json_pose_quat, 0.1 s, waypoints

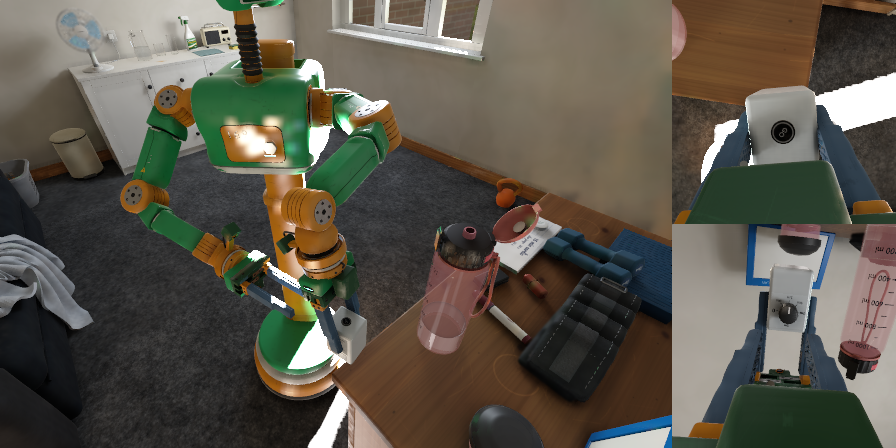R 440 136 127, 50 86 -1, -86 50 -1, 36. L 488 224 117, 13 22 -97, 85 -52 0, 46. Camera 793 243 585, -78 -8 -63, -8 100 -2
{"right": {"position": [0.440, 0.136, 0.127], "rotation": [0.610, -0.358, 0.616, 0.346], "gripper": 0.036}, "left": {"position": [0.488, 0.224, 0.117], "rotation": [0.063, -0.865, -0.486, -0.111], "gripper": 0.046}}

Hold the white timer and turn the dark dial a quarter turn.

{"right": {"position": [0.429, 0.122, 0.128], "rotation": [0.613, -0.361, 0.613, 0.343]}, "left": {"position": [0.494, 0.254, 0.084], "rotation": [0.063, -0.865, -0.485, -0.109], "gripper": 0.036}}
